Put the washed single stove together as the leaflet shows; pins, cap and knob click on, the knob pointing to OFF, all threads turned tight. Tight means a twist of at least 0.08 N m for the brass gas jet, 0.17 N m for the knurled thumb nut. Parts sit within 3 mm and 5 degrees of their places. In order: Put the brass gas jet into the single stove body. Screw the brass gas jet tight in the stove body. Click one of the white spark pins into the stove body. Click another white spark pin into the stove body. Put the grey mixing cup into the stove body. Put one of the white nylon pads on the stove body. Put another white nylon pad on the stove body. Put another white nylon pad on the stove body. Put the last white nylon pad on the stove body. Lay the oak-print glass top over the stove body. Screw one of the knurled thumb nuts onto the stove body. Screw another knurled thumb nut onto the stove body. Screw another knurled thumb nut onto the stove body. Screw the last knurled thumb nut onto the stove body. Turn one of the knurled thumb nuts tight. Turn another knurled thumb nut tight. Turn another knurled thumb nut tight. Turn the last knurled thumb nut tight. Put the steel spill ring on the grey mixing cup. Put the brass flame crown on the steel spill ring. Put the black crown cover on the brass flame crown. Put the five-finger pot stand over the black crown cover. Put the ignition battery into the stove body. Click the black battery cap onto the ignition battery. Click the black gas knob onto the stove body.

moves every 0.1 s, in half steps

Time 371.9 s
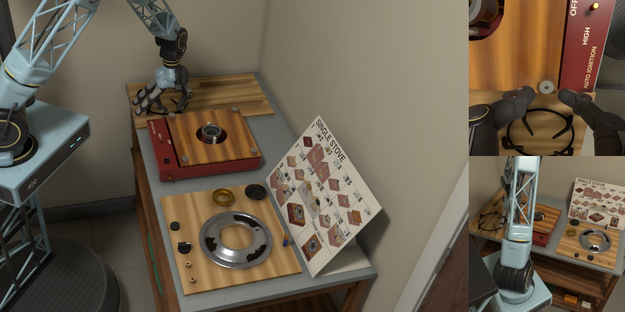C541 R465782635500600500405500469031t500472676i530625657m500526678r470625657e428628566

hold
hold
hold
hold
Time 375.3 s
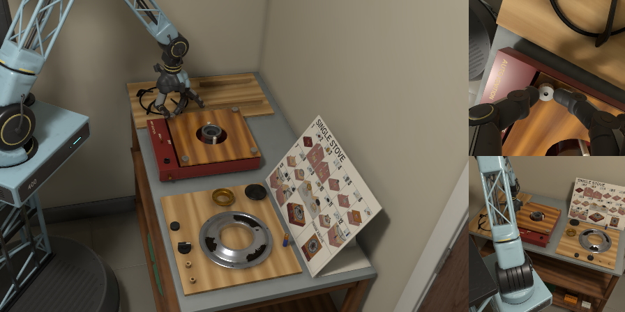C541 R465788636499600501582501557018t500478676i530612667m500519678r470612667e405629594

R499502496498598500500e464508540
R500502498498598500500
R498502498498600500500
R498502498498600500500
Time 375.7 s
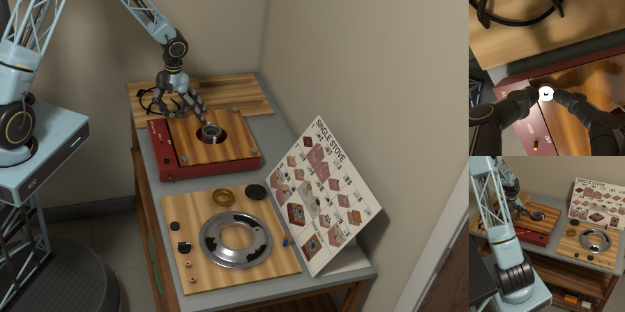C541 R465788635499600500599501484018t500478676i530612667m500519678r470612667e398631602

R498502498500600498500
R498502498500600498500e463516538
R498500498498582500500t500502499m500495498
R498500498498544500500t500501500m500499500
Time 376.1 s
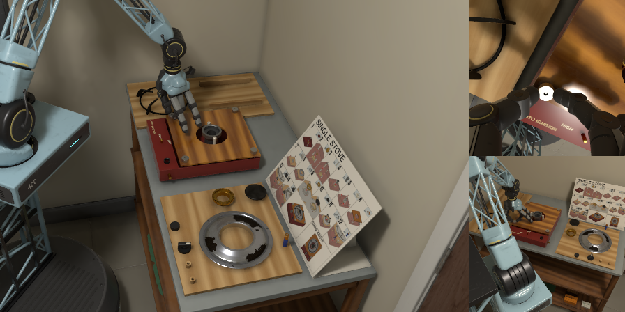C541 R465788635499600500564501423018t500478676i530612667m500519678r470612667e391633610

R500498498t500499500m500501500
hold
Rt500499500m500501500
Rt500498500m500501500
Rt500496500m500504500
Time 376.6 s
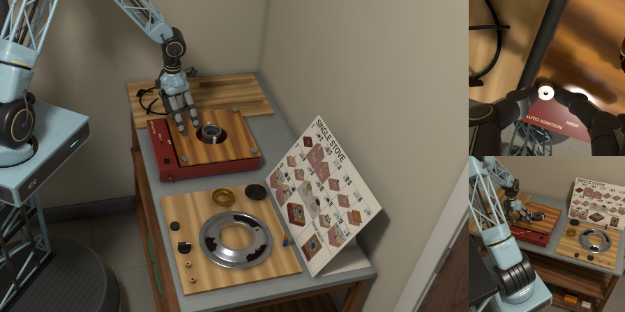C541 R465787635499600500560500420021t500476676i530612667m500520678r470612667e390634610

Rt500496500
Rt500498500i500505497m500504500r500505497
R500498500500490500500i500509494r500508494
R500498500500454500500i500509493r500509493
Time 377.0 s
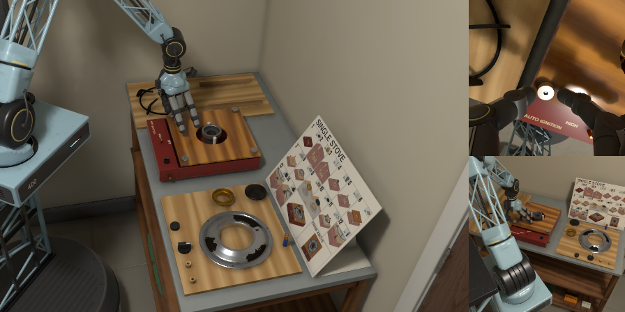C541 R465787635499600500562500422029t500473676i530617664m500524679r470616664e390633610

R500498500502418500500i500507494r500507494
R502500500502404500500r500505496e531486465
R500498500500402500500i500503497r500502498
R498500502500400500500i500502498
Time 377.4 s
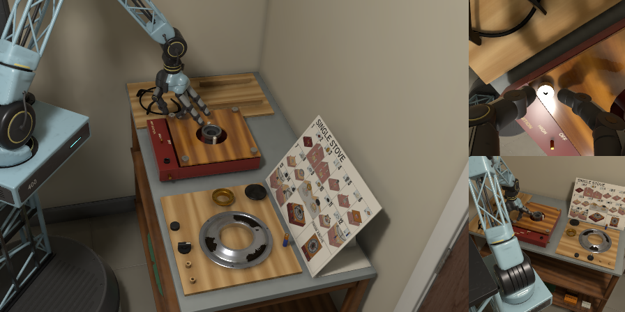C541 R465787635500600500598500478029t500473676i530623658m500525679r470623659e397631603

R500498500500400500500r500502498
R502498500500398500500
R500500500502398500500e531492467
R500500500502398502500
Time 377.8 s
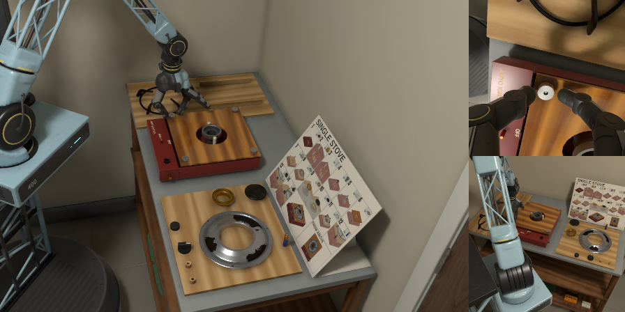C541 R465787636500600500585500553029t500473676i530624657m500525679r470625657e404628595

R498498500500398500500
R500498500500398500500
R498500498500398500500
R500500498500398500500
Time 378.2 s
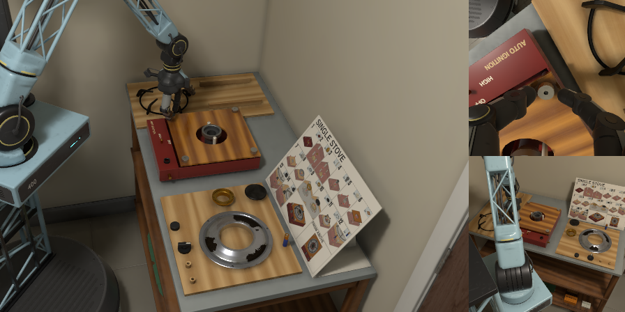C541 R465787636500600500522500598029t500473676i530624657m500525679r470625657e411627587

R500500500500398500500e530500471
R500500500500398500500
R500500498500400502500
R500500498500400502500
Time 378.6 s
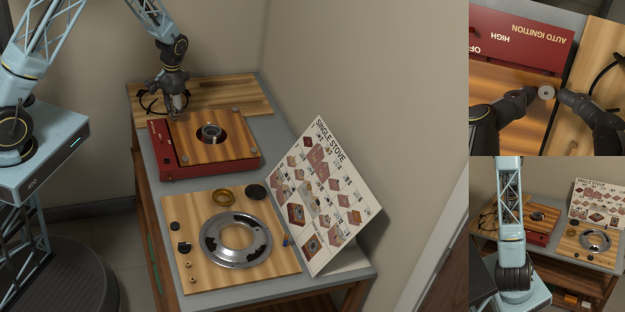C541 R465787636500600500447500585029t500473676i530624657m500525679r470625657e418628580

R500500498500398500500e530504469
R498500500502398500500
R498502500502398500500
R502502498500398500500
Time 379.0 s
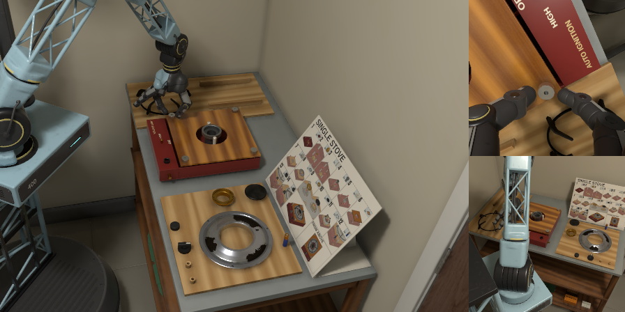C541 R465787635500600500402500522029t500473676i530624657m500525679r470625657e425629573

R500502498500402500500t500502500m500497500e530512471
R500502498500430500500t500505500m500494500
R500500500500470500500t500505500
R498500502500526500500t500505500m500494500
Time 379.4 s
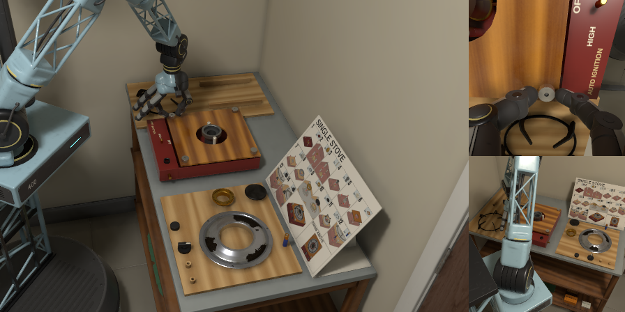C541 R465788635500600500404500471022t500476676i530624657m500521679r470625657e430631568

R498500500500574500500t500505500m500499499
R498500500500596500500t500501500m500496499
R500500500500602500500t500505498i500497503m500490496r500496503
R500500500500602500500i500494505r500493506e465492538
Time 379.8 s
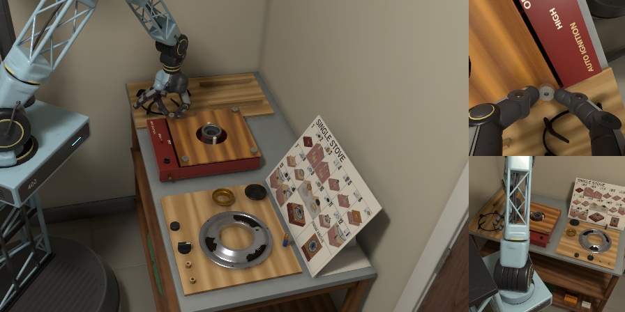C541 R465788635500600500406500535019t500478676i530624657m500520678r470624658e424629574

R500500500500602500500t500505498i500493506r500493506
R500500500500602500500i500494505r500493505
R502500500500604500500i500494505m500492498r500494504
R502500500500604500500r500496503e465498538
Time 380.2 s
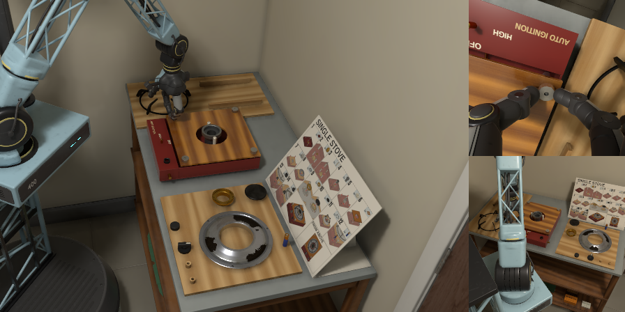C541 R465788636499600500459500591018t500478676i530616664m500519678r470615665e417628582

R502500500500604500500
R500500500500604500500i500500499r500498501
R500500500500604500500
R502500500498604500500i500499500
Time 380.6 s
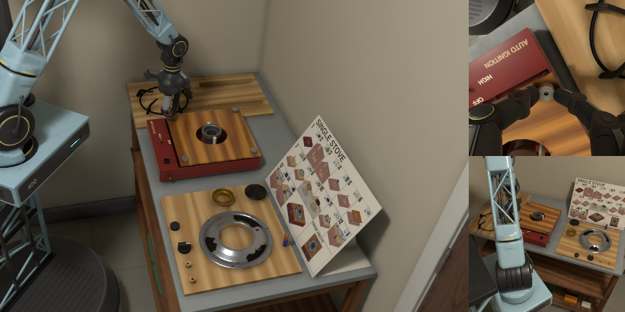C541 R465788636499600500537500593018t500478676i530614665m500519678r470612666e410628589

R502502498498602500500e465506538
R500502498500600500500
R500500498500600500500
R500502498500600500500
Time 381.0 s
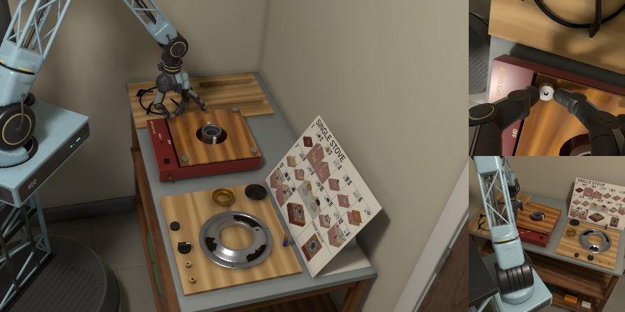C541 R465788635499600500591501540017t500478676i530613666m500519678r470612666e403629596

R500502498498600500500e466510540
R500502498498598500500
R498502498500598500500
R498502498500600500500e463516538
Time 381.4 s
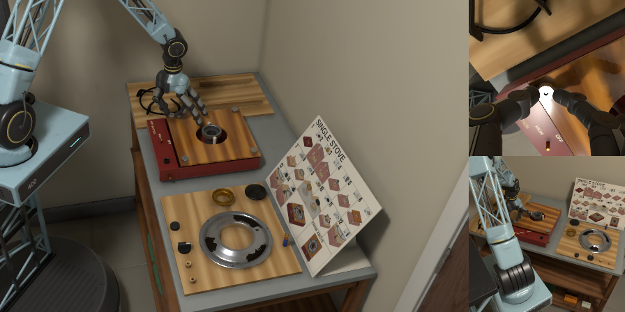C541 R465787635499600500594501466017t500478676i530613666m500518678r470612666e396631604

R498502498498600500500
R498502500498582500500t500503499m500496499
R500500500500544500500t500501500m500499500
R500498500t500499500m500501500
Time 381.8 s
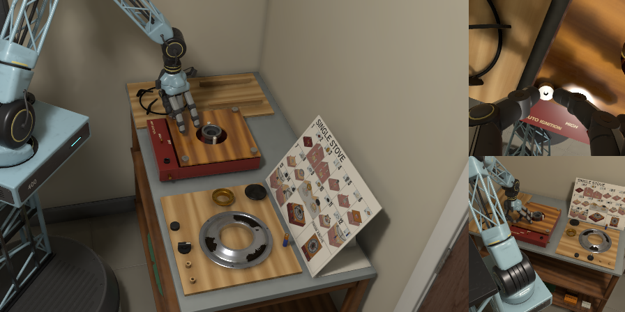C541 R465787635499600500560501420017t500478676i530613666m500519679r470612666e390634610

hold
Rt500498500m500501500
Rt500498500m500501500
Rt500495500m500505500
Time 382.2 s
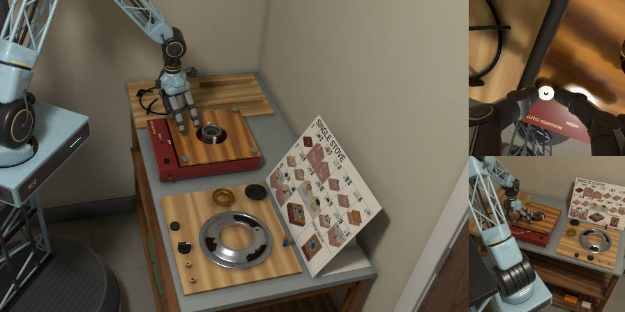C541 R465787635499600500560501420021t500476676i530613666m500520679r470612666e390634610

Rm500504500
Rt500498500i500503498m500504500r500504498
R500500498500490500500i500507495r500508495
R500500498500452498500i500509493r500509493
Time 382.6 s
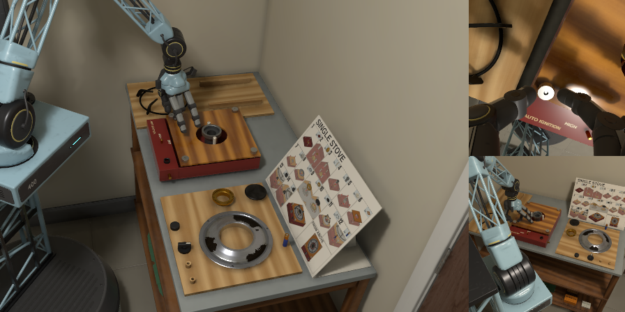C541 R465787635499600500566500425028t500474676i530617663m500525679r470618663e390634610

R500500500498416498500i500508494r500507494
R500498500498402500500i500505496r500505496
R500498500500400500500i500503498r500503497e529486467
R500498500502400500500i500501499
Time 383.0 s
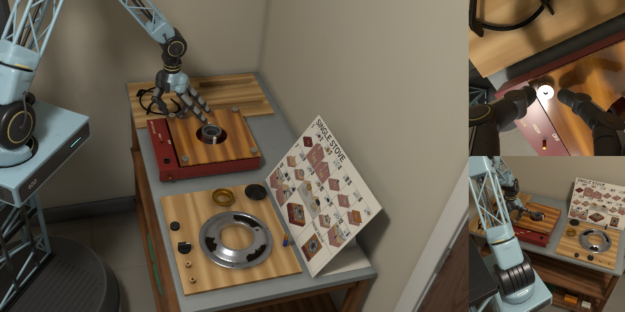C541 R465787635500600499599500490028t500474676i530624658m500525679r470623658e396631603

R498500500500400500500
R500500500500398502500r500503497
R500500500500398502500r500503497
R500498500500398500500r500503497e528494469
